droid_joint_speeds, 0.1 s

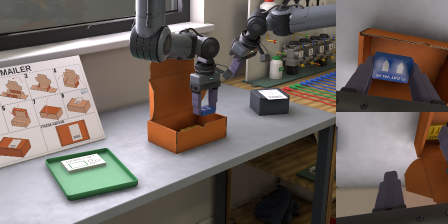R joints -24 33 -25 122 -4 -58 24, 335 -184 206, 48 12 -87, -35 94 -7, 0. L joints 6 2 -48 80 -41 -81 102, 291 -45 106, 0 0 -100, -23 97 0, 59. Torso joints 763. Base. Camera -1128 787 659, 85 -42 -32, -44 -90 -1

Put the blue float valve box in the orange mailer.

[0.00, 0.00, 0.00, 0.00, 0.00, 0.00, 0.00, 1.00, 0.16, 0.07, -0.27, -0.30, 0.23, 0.32, 0.00, 0.40, 0.000, 0.000, 0.000, 0.00]
